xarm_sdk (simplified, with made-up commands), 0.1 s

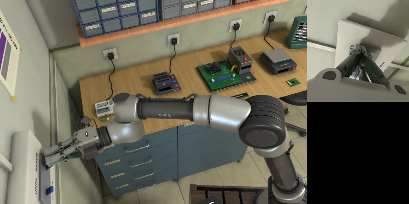R 247 672 1332, -43 90 -1, 0 -1 -100, 0. Camera -111 302 1984, 65 10 -75, 6 -100 -7
arm.set_servo_cartesian([246.8, 671.6, 1331.8, -90.7, 0.2, 25.6])
arm.set_gripper_position(0)

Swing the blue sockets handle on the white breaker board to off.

arm.set_servo_cartesian([246.9, 671.9, 1318.5, -90.5, 0.2, 25.4])
arm.set_gripper_position(10)
